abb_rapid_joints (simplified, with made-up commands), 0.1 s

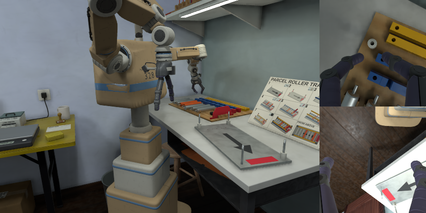R joints 148 43 -122 138 -66 34 91, 270 -275 246, 0 0 -100, 0 100 0, 126, tips 0 -74 146, 0 74 147. L joints 97 47 105 82 54 -16 -51, 135 812 83, 11 47 -88, 97 -24 0, 29, tips 0 23 145, 0 -23 146. Torso joints 492. Base. Camera 576 -1009 428, -40 88 -24, 92 40 -3
T_ROB_R: MoveAbsJ [148.4,42.9,-122.3,138.2,-66.4,33.5,90.8], v10, fine, tool0;
T_ROB_R: g_MoveTo 126.1;
T_ROB_R: Set_thumb [0.0,-74.4,146.1];
T_ROB_R: Set_index [0.0,73.7,146.7];
T_ROB_L: MoveAbsJ [97.3,46.8,104.9,81.8,53.8,-16.1,-51.4], v10, fine, tool0;
T_ROB_L: g_MoveTo 29.2;
T_ROB_L: Set_thumb [0.0,23.2,145.5];
T_ROB_L: Set_index [0.0,-22.6,146.3];
Set_torso [492.2];
Set_base [0.0,0.0,0.0];

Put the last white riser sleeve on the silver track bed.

T_ROB_R: Set_index [0.0,73.6,146.8];
T_ROB_L: MoveAbsJ [97.0,47.0,105.5,81.3,53.4,-16.0,-51.1], v30, fine, tool0;
T_ROB_L: Set_thumb [0.0,22.5,145.4];
T_ROB_L: Set_index [0.0,-22.2,146.2];
